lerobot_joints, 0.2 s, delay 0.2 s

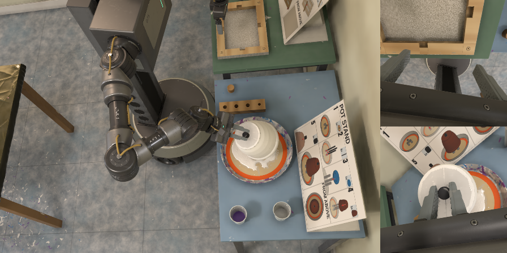R joints 100 76 -109 132 -38 -42 -36, 537 -381 228, 80 8 -59, -13 -94 -31, 20. L joints 108 21 -97 138 -77 11 -152, 361 139 214, 0 0 -100, 0 -100 0, 110. Torso joints 709. Camera 660 -912 1549, -23 37 -90, 97 21 -16
{"right_j1.pos": 99.5, "right_j2.pos": 75.5, "right_j3.pos": -108.5, "right_j4.pos": 132.5, "right_j5.pos": -38.1, "right_j6.pos": -41.7, "right_j7.pos": -36.0, "right_grip.pos": 18, "left_j1.pos": 108.0, "left_j2.pos": 20.7, "left_j3.pos": -96.9, "left_j4.pos": 138.3, "left_j5.pos": -77.0, "left_j6.pos": 10.8, "left_j7.pos": -152.1, "left_grip.pos": 100, "t1.pos": 709.2}

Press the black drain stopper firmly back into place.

{"right_j1.pos": 99.8, "right_j2.pos": 78.0, "right_j3.pos": -107.5, "right_j4.pos": 129.6, "right_j5.pos": -36.5, "right_j6.pos": -33.5, "right_j7.pos": -37.6, "right_grip.pos": 0, "left_j1.pos": 108.0, "left_j2.pos": 20.7, "left_j3.pos": -97.0, "left_j4.pos": 138.3, "left_j5.pos": -77.0, "left_j6.pos": 10.8, "left_j7.pos": -152.1, "left_grip.pos": 100, "t1.pos": 709.2}
